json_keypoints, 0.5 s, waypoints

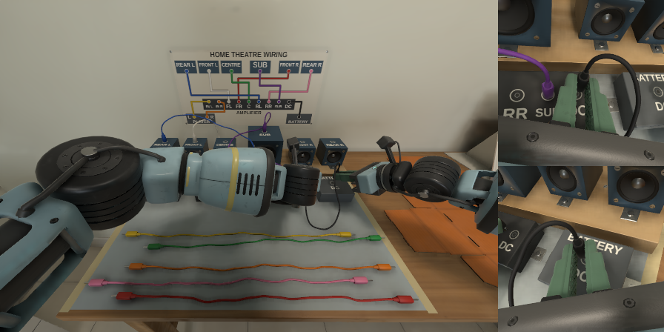R 652 -276 79, 71 43 -55, 52 -86 0, 11. L 652 -138 81, 80 -21 -56, -24 -97 2, 11. Base. Head 0 37. Camera 230 0 431, 80 0 -60, 0 -100 0
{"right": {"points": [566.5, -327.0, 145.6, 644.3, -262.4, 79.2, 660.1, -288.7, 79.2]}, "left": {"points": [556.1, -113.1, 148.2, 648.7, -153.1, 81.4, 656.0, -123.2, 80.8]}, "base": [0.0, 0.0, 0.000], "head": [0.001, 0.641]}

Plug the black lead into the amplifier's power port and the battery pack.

{"right": {"points": [568.7, -325.8, 135.7, 649.4, -266.0, 69.2, 659.7, -283.1, 69.3]}, "left": {"points": [558.0, -112.9, 135.8, 651.9, -147.9, 69.0, 656.7, -128.5, 68.6]}, "base": [-0.1, 0.0, 0.000]}
